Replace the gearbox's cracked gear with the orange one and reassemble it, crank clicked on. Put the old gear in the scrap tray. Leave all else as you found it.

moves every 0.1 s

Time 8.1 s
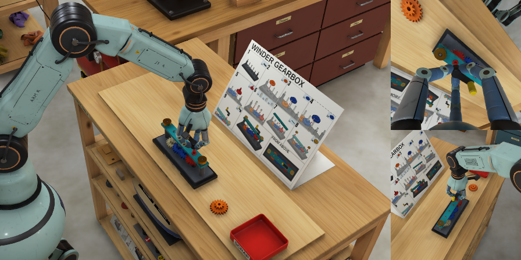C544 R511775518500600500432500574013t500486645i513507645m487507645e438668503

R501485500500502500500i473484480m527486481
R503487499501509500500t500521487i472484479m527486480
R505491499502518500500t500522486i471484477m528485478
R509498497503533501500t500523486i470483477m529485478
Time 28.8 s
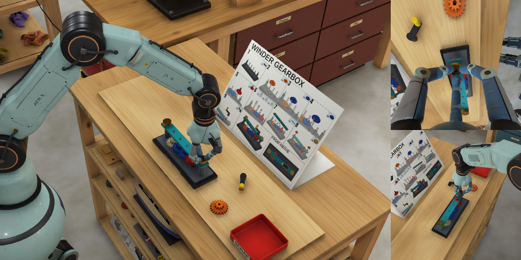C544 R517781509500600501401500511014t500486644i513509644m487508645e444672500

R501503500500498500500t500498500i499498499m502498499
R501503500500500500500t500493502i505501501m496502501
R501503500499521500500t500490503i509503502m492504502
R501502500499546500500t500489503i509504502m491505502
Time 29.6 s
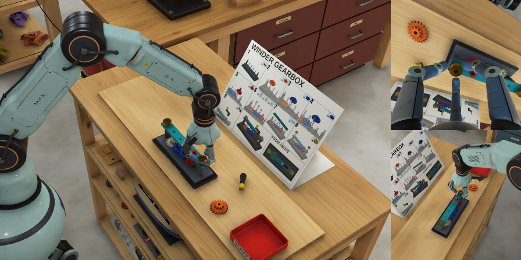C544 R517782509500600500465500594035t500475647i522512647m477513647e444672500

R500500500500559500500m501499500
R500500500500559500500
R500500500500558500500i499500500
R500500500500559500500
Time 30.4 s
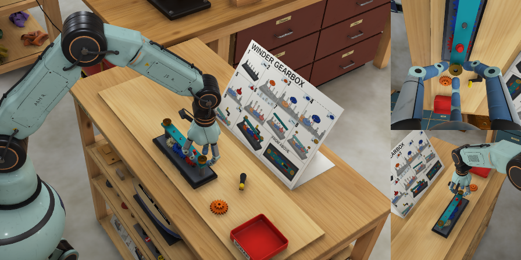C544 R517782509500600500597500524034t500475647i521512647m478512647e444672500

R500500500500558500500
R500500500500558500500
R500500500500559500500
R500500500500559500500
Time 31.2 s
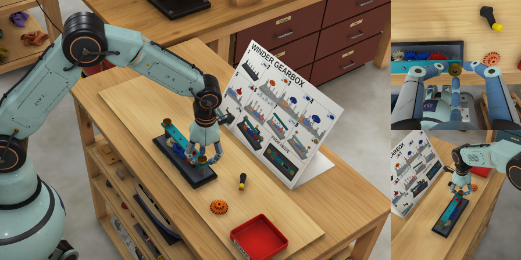C544 R517782509500600500504500400034t500475647i521512647m478512647e444673500

R499500500499559500500
R499500500500555500500t500505500i495497500m504498500
R500500500500537500500t500502499i497499499m503498499
R500500500500517500500t500507497i492496496m508495496
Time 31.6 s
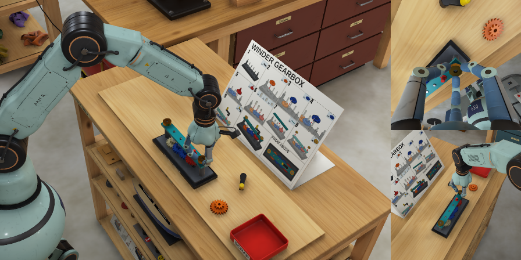C544 R517782509500600500434500425025t500480647i517509647m482511647e444672500

R500500500500505500500t500511495i487493493m514492493
Rt500508497i491495495m510494495
Rt500506498i493497497m508495496
Rt500501499i498500499m504497498
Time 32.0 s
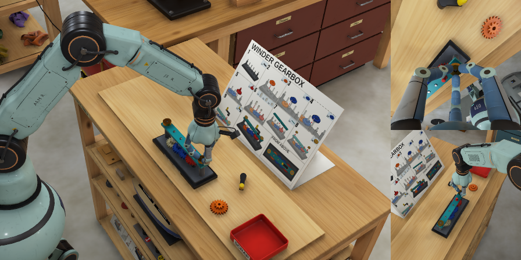C544 R517781509500600501430501428015t500486644i513507644m486508644e444672500

R500503500500496500500i497499499
R500503500500475500500t500500499i496499498m504497498
R501502500500453500500t500502500i495498498m505497498
R501502501500443500500t500503499i494497497m507497497
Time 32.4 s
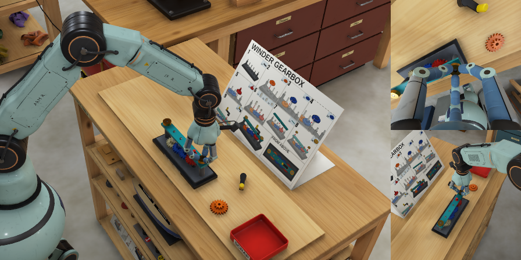C544 R517781509500600500470500405014t500485644i512507644m485507645e444672500

R500503501500441500500t500503499i494497497
R500503500500440500500t500504498i493496496m509496495
R500503500500440500500i492495495m510496495
R500503500501440500500t500505498i491495495m511495495
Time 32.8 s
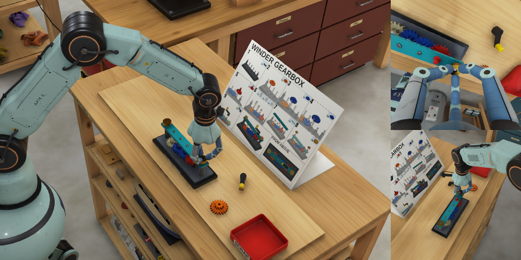C544 R517781509500600500546500411014t500486644i513507644m485507644e444672500

R499503500501440500500t500506497i490494494m512495494
R499503499500440500500
R499503499500441500500
R499503499500441500500
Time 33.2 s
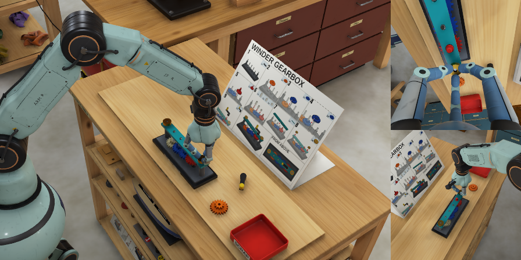C544 R517781509500600500600500491014t500486644i513507644m486507644e444672500

R499503499500440500500
R499503499500440500500
R499503499500440500500
R500503499500440500500
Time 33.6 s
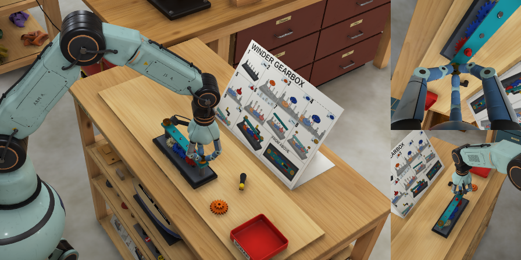C544 R517781510501600500569499572014t500486643i513507644m486507644e443672500

R500503499500441500500
R500503499500440500500
R500503499500440500500
R500503499500441500500
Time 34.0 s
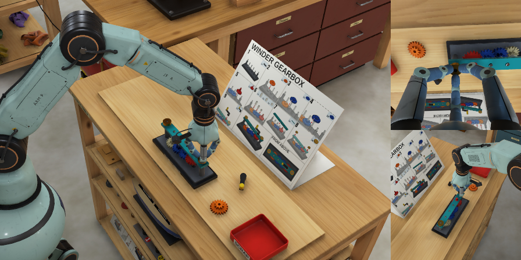C544 R517781509500600500487500599014t500486643i513507644m486507644e443672500

R501503499500440500500
R501503499500440500500
R501503499500441500500
R501503499500440500500
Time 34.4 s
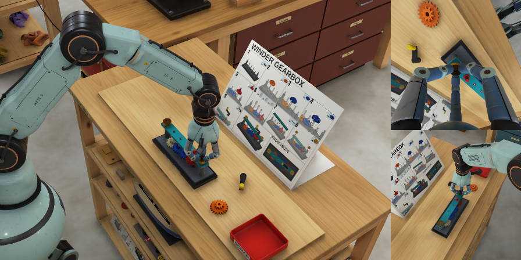C544 R517781509500600500415500552014t500486643i513507644m486508644e443672500

R501503500501444500500
R501503500501465500500
R501503500500487500500
hold
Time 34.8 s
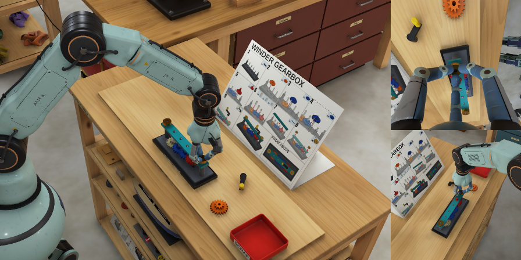C544 R517781509500600500401500513014t500486643i513507644m486508644e444672500

hold
R501503500500496500500t500504498i491495495m510495495
R501503500500498500500t500498501i497499499m503499499
R501503500500519500500t500491503i505504502m495503502
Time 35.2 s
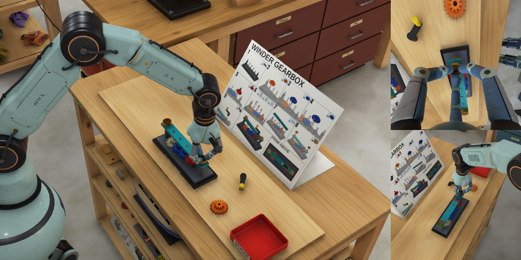C544 R517781509500600500401500514014t500486643i514507644m486508644e444672500

R501503500500542500500t500489503i508505502m492505502
R500503500500553500500t500488504i509506503m491505503
R500502500499555500500t500495501i508506502m492504502
R500500500499555500500t500499500i503502501m497501501
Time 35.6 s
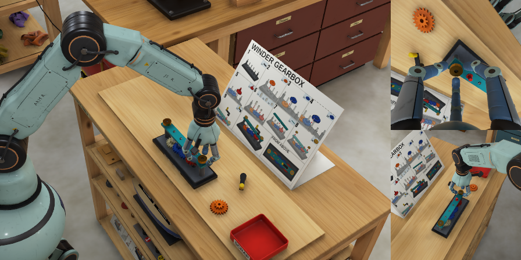C544 R517781509500600500440500580036t500474647i523513647m477513647e444672500

R500500500500555500500m500500499
R500500500500555500500i499499500m501499500
R500500500500554501500
R500500501500554501500
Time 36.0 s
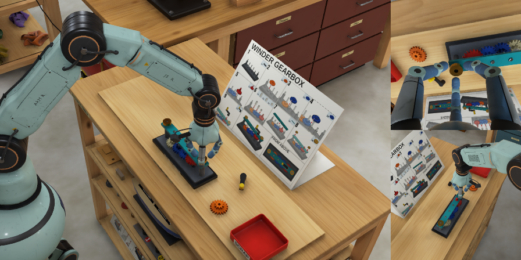C544 R517781509500600500509500600035t500475646i522513647m478513647e444672500

R500500500499555500500
R500500500499555500500
R500500500500555500500
R500501500500555500500
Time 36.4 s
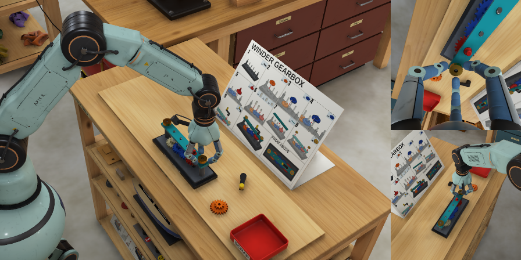C544 R517781509500600500586500551035t500475646i522513647m478512647e444672500

R500501500500555500500
R500500500500555500500
R501499500500555500500
R501500500500555501500
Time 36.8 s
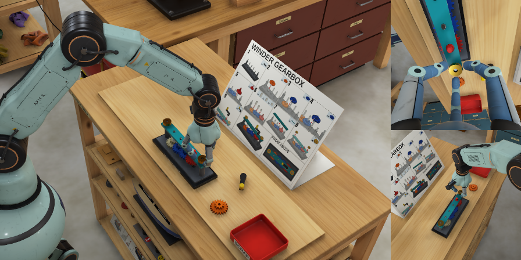C544 R517781509500600500596500471035t500475646i522513647m478512647e444672500

R500500500500555501500
R500500500499555500500
R500500500499555500500
R500500500500555500500
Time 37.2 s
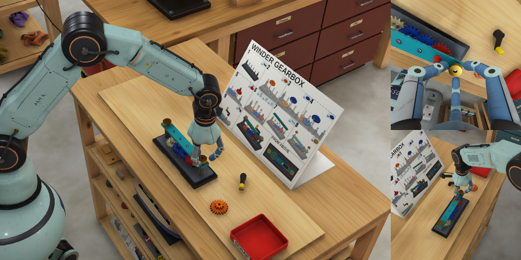C544 R517781509500600500542500409035t500475646i522513647m478512647e444673500

R500500499500555500500
R500500500499554500500
R500500500499555500500
R500500500500555500500
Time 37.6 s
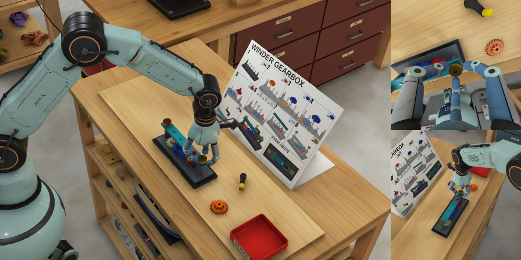C544 R517781509500600500461500408035t500475646i522513647m478512647e444673500

R500500500500555500500t500505500i495497500m505497500
R500500500500555500500
R499500500499552500500t500505500i495497499m505497499
R500500500499535500500t500501499
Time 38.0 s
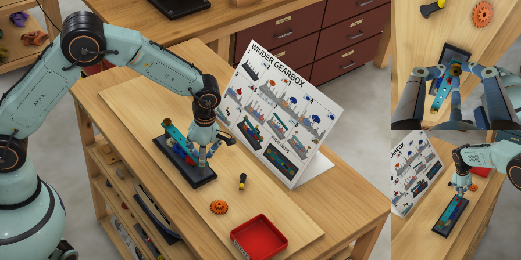C544 R517781509500600500408500461025t500480646i517510647m482510647e444672500

R500500500500516500500t500504498i493496496m508496496
Rt500508496i488493494m513492493
R501500500500501500500t500505498i492496496m508494495
Rt500505498i492496496m509494495
Rt500501499i496499498m505496497
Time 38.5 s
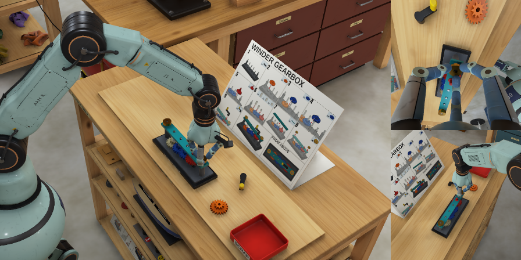C544 R517781509500600500405500469021t500482645i516508645m484510646e444672500

R501500500500496500500t500501500
R501500500500477500500
R501500500500456500500
R501501500501447500500m506497498
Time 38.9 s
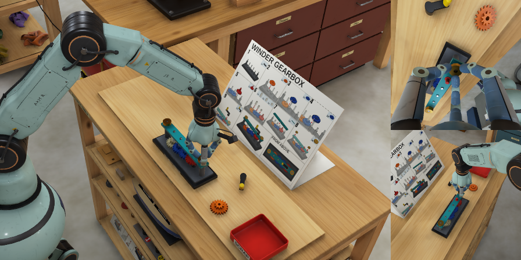C544 R517781509500600500421500439019t500482645i514509644m483508645e444672500

R500502500501445500500i499498500m506499498
R500502500500444500500t500501499
R500502500500444500500
R500502500501445500500t500502499m506500499
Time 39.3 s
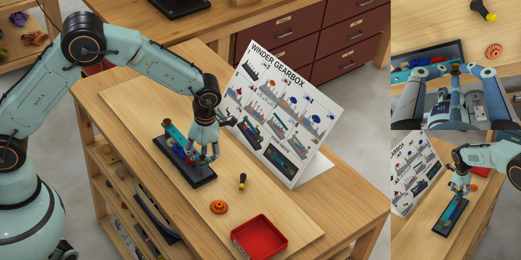C544 R517781509500600500493500400019t500482645i514508645m484508645e444672500

R500502500501446500500
R500502500500446500500
R500502500500445500500m505501499
R500502500501445500500
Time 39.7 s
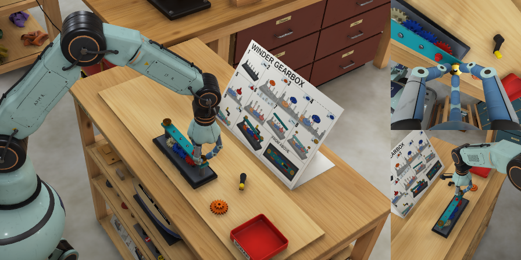C544 R517781509500600500568500427018t500482645i515507645m485508645e444672500

R500502499501444500500
R500502499500445500500i499499499
R500502500500445500500t500501500i497499499m504498498
R499502500500444500500
